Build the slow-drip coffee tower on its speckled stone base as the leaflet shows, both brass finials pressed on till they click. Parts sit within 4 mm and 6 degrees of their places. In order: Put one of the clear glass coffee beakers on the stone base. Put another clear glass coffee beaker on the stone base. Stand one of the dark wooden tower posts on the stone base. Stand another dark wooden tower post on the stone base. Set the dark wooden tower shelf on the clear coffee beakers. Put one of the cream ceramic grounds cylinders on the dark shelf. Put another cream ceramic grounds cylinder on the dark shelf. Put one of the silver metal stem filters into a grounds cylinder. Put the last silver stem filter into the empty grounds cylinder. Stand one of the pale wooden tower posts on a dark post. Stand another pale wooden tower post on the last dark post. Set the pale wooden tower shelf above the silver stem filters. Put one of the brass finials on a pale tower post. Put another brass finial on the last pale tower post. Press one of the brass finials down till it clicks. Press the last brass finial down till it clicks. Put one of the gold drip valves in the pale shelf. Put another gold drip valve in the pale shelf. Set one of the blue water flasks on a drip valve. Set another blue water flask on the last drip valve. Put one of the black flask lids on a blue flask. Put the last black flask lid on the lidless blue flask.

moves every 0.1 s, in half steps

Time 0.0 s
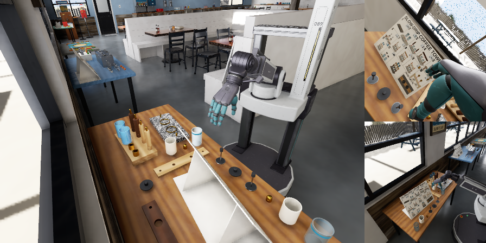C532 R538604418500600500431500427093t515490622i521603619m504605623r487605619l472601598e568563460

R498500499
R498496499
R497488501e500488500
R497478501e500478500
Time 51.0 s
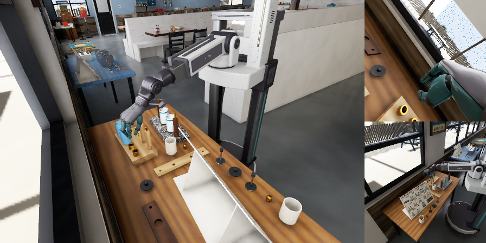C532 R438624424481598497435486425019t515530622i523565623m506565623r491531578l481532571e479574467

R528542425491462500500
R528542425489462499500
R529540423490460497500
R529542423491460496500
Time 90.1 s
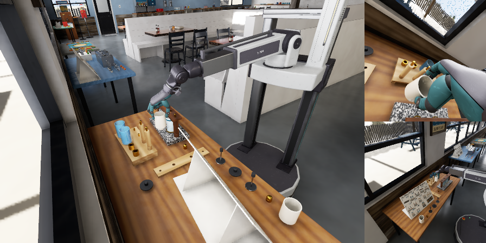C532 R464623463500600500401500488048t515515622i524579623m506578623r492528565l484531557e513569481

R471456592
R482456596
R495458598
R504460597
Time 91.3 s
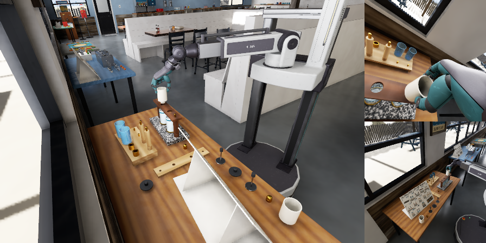C532 R464611511500600500401500488048t515515622i524579623m506578623r492528565l483531557e516559521

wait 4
R499500497
hold
R499500497
hold
hold
R497502496504500500500
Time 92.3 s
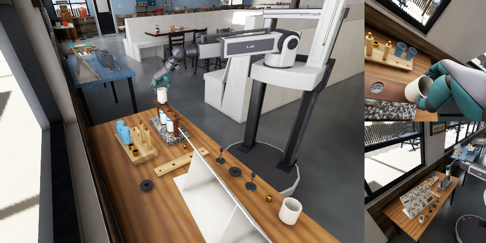C532 R464611510500600500401500488048t515515622i524579623m506578623r492528565l483531557e516559521

R497502496507502499500
R497504496505502498500
R499506497503500499500
R499510497
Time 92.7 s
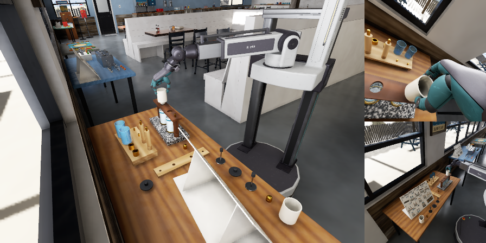C532 R464612510501600503401501489048t515515622i524579623m506578623r492528565l483531557e515560519

R498510499
R498510499
R501510498
R501506498t499517496i499495500m501489497
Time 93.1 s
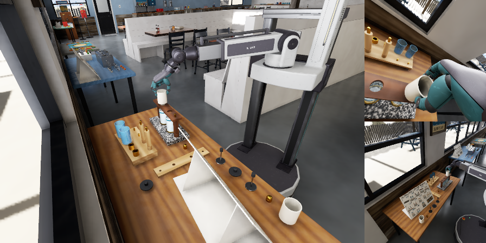C532 R464614510500600504401501489048t515515622i524579623m506578623r492528565l483531557e515562519

hold
hold
R498514499t500508499i500497500m500494499r500500499
R500524500t501500500i500499500m499499500r500500501l501500500
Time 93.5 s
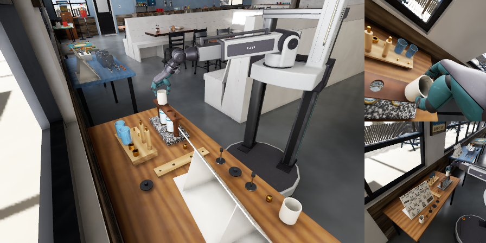C532 R464616510501600504401501489049t514515622i524580623m507579623r492528565l483531557e515563519

R500516500t501499500i500501500m499500500r499500500l500500499
R499504497t500499500r500500499l499500500
R499502497t500499500i500501500m500501500r500500499l500500501
Rt500499500i500501500m500501500l500500501
Rt500495500i500505500m500505500r500500501
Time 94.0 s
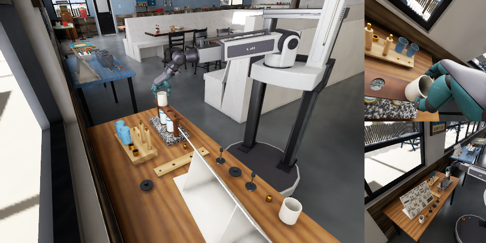C532 R464618510501600504401501489053t515513622i524581623m506580623r492528565l483530556e515565519

Rt500491500i500508500m500509500r500501506l500500506
Ri500509500m500510500l500499507
Rr499501504l500501509
Rr499501503l500501505
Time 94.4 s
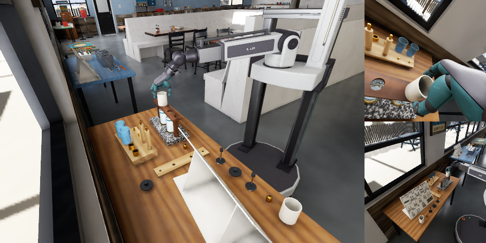C532 R464618510501600504401501489071t515504622i524590623m506590623r492529571l483530563e515565519

R498488499r499501503
R500468500r500501503l500501502
R510452485r500501503l500501502
R526446464r500501503l500501502
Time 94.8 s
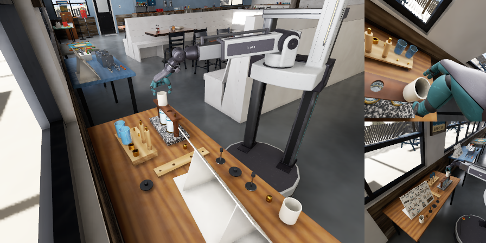C532 R465612509501600503401501489072t515504622i524591623m506591623r492531575l482531566e516560518

R545462440l500501502
R560492422r500500502l500501504
R566510410
R567518408498500499500l500500502
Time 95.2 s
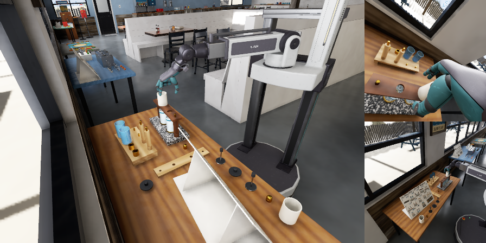C532 R476608494500600504401501489072t515504622i524591623m506591623r492531578l482532570e527557505

R566520410l500500501
R568520411
R568520411
R569520409
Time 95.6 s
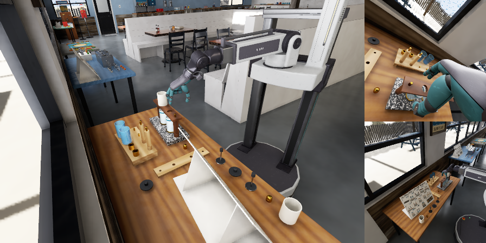C532 R491612474500600503401500489072t515504622i524591623m506591623r492531578l482532570e540560490

R566520410
R566520410
R566520410498498499500
R568520411
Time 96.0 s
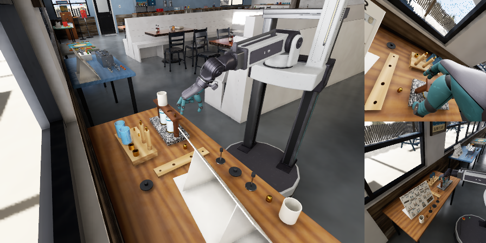C532 R503616457500600503401500489072t515504622i524591623m506591623r492531578l482532570e552563475

R568520411496500498500
R568520411
R566520410
R566520410
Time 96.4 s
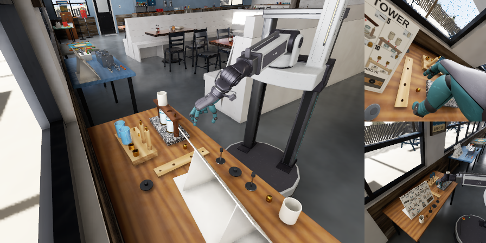C532 R520621435500600502401500489072t515504622i524591623m506591623r492531578l482532570e564567459

R567520412
R567520412
R566518410
R566518410
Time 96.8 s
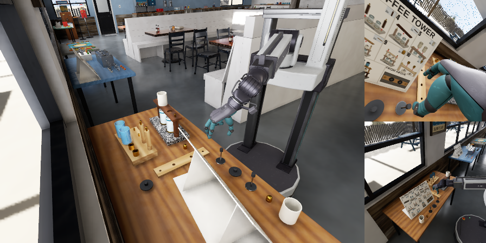C532 R534625416500600502401500489072t515504622i524591623m506591623r492531578l482532570e575570443

R565520412
R565520412
R565520412
R567520412498500499500
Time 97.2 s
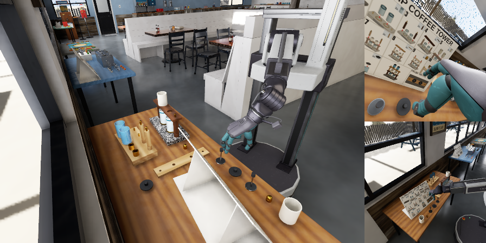C532 R549629397500600502401500489072t515504622i524591623m506591623r492531578l482532570e585574425

R567518412
R567518412
R566518410498498499500
R566518410
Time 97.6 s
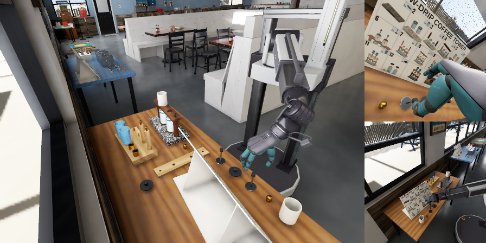C532 R563633377500600502401500489072t515504622i524591623m506591623r492531578l482532570e597578407

R565518412
R566520414
R563518415496500498500
R558516422
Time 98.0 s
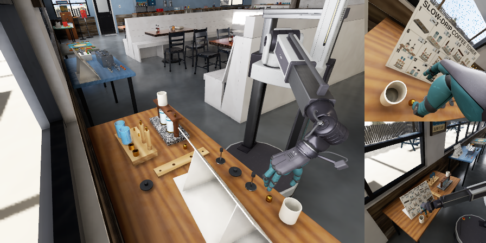C532 R578637358500600501401500489072t515504622i524591623m506591623r492531578l482532570e608582389

R543520443
R524526469
R508522488
hold
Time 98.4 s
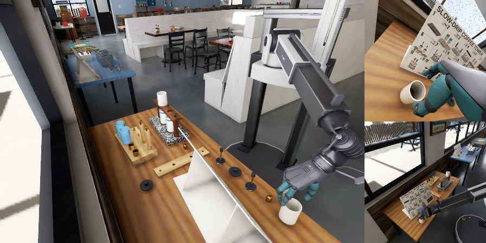C532 R584642350500600501401500489072t515504622i524591623m506591623r492531578l482532570e614586381

hold
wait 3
R497498501
hold
hold
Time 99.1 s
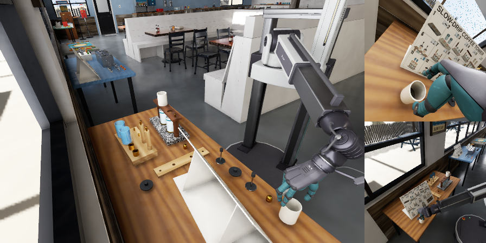C532 R584642350500600500401500488072t515504622i524591623m506591623r492531578l482532570e614586381

R497504501
R499524502
R499542502t500502500i500498500m501498500
R499546502t500506500i500495500m501495500
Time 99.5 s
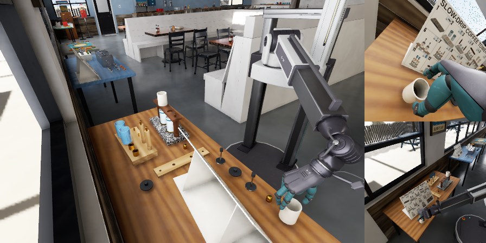C532 R584648350500600500401500489070t515505622i524590623m506590623r492531578l482532570e614590381

R497540501t500509500i500492500m500492500
R498522499t500511500i500493500m500490500
Ri500493500m500495500
Rm500495500
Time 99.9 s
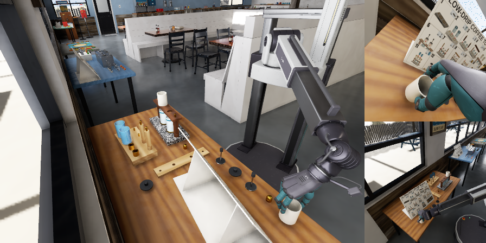C532 R584652350500600500401500488052t515514622i524581623m506581623r492531578l482532570e614595381

Rt500498500m500499500r500500499
Rt501505499i499494500m500496499r500499496l501500497
Rt501514498i499491500m500493499l502499496
Ri499493500r500499496
